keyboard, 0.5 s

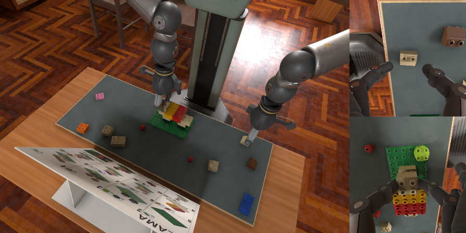R -11 581 489, 0 100 -1, 44 0 90, 25, tips 0 -22 144, 23 78 145, 0 20 146, -23 78 145. L 304 625 392, 0 100 0, -52 0 -85, 46, tips 0 33 145, 23 -102 129, 0 -31 146, -23 -103 129. Base. Camera 688, 4 80 59, 100 -5 0

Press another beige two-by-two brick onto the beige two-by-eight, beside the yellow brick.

R> f15 x15 L> x1
